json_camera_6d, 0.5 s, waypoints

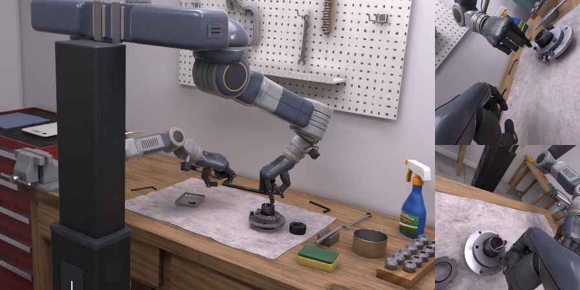R 169 168 1738, -4 97 25, -97 2 -25, 0, tips 21 44 80, 18 47 124, 6 44 74, -10 40 66, -22 39 60. L 12 133 1855, 20 80 56, -97 23 2, 8, tips 17 -30 106, 18 -64 108, 7 -43 74, -10 -40 66, -21 -39 60. Base. Camera 677, 4 -97 -26
{"right": {"position": [0.169, 0.168, 1.738], "rotation": [0.249, 0.257, -0.934, -0.968, 0.022, -0.252], "gripper": 0.000, "thumb": [0.021, 0.044, 0.080], "index": [0.018, 0.047, 0.124], "middle": [0.006, 0.044, 0.074], "ring": [-0.010, 0.040, 0.066], "little": [-0.022, 0.039, 0.060]}, "left": {"position": [0.012, 0.133, 1.855], "rotation": [0.113, 0.552, -0.826, -0.973, 0.230, 0.021], "gripper": 0.008, "thumb": [0.017, -0.030, 0.106], "index": [0.018, -0.064, 0.108], "middle": [0.007, -0.043, 0.074], "ring": [-0.010, -0.040, 0.066], "little": [-0.021, -0.039, 0.060]}, "base": [0.000, 0.000, 0.000]}

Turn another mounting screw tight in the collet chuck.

{"right": {"position": [0.166, 0.173, 1.740], "rotation": [0.248, 0.256, -0.934, -0.968, 0.023, -0.251], "gripper": 0.000, "thumb": [0.021, 0.044, 0.080], "index": [0.017, 0.048, 0.124], "middle": [0.006, 0.044, 0.074], "ring": [-0.010, 0.040, 0.066], "little": [-0.022, 0.039, 0.060]}, "left": {"position": [0.012, 0.133, 1.855], "rotation": [0.113, 0.553, -0.826, -0.973, 0.230, 0.021], "gripper": 0.009, "thumb": [0.017, -0.030, 0.106], "index": [0.018, -0.063, 0.108], "middle": [0.007, -0.043, 0.074], "ring": [-0.010, -0.040, 0.066], "little": [-0.021, -0.039, 0.060]}, "base": [0.000, 0.000, 0.000]}
